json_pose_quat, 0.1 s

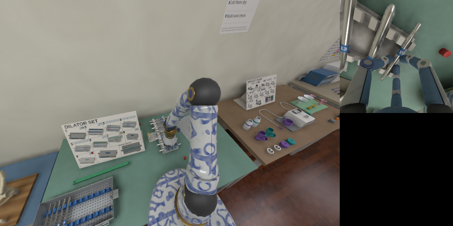R 398 -17 33, 0 0 -100, -100 -1 0, 18, tips 0 -17 146, 14 8 146, -15 9 147. Base. Camera 17 123 768, 67 -25 -70, -34 -94 0
{"arm": {"position": [0.398, -0.017, 0.033], "rotation": [0.002, 0.711, -0.703, -0.002], "gripper": 0.018, "thumb": [0.000, -0.017, 0.146], "index": [0.014, 0.008, 0.146], "middle": [-0.015, 0.009, 0.147]}, "base": [0.000, 0.000, 0.000]}

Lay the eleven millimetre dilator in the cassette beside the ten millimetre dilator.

{"arm": {"position": [0.398, -0.017, 0.030], "rotation": [0.001, 0.711, -0.703, -0.001], "middle": [-0.014, 0.009, 0.146]}}
